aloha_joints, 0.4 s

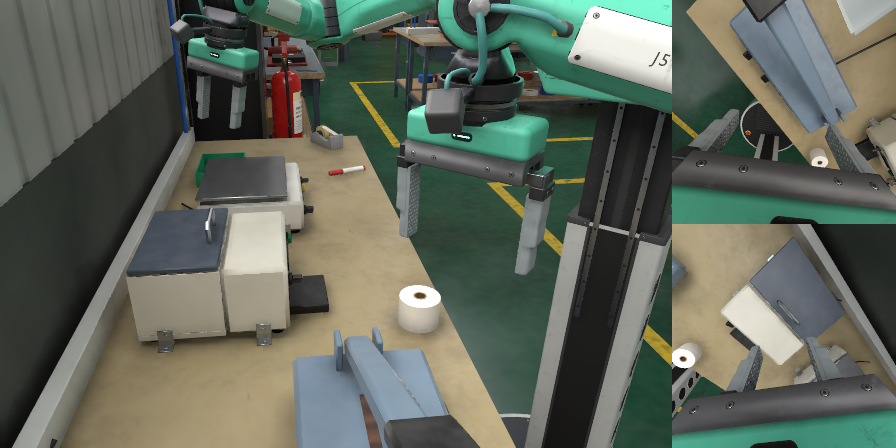R joints -22 70 29 118 66 -101 1, 410 -571 402, 9 -15 -99, 24 -96 16, 57. L joints 70 12 -70 90 70 -105 72, 577 -21 400, 0 0 -100, 0 -100 0, 110. Torso joints 890. Camera 1009 174 634, -70 -57 -43, -63 78 -1
[1.228, 0.217, -1.226, 1.575, 1.226, -1.824, 1.256, 1.00, -0.385, 1.224, 0.514, 2.061, 1.160, -1.768, 0.025, 0.52, 0.890]

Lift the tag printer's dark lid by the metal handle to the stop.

[1.229, 0.215, -1.227, 1.573, 1.226, -1.824, 1.256, 1.00, -0.590, 1.090, 0.463, 2.117, 0.791, -1.481, -0.253, 0.32, 0.890]
